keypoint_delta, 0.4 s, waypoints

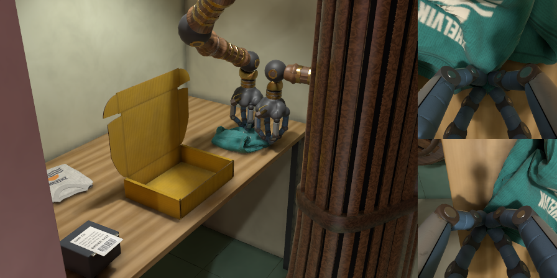R 234 798 1651, -2 100 3, -17 -3 98, 4, tips 0 -13 175, 8 -2 172, -1 12 174, -13 1 175. L 149 798 1782, -2 100 2, -98 -1 -18, 9, tips 0 14 175, 13 1 175, 0 -14 175, -13 1 175. Base. Camera 829, 0 43 90, 100 1 0

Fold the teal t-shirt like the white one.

R500464496492500514493498505t500518488i479502485m501474481r529499479 L493466491505500509488500507t500483489i472499480m500527480r527499480 B500500500
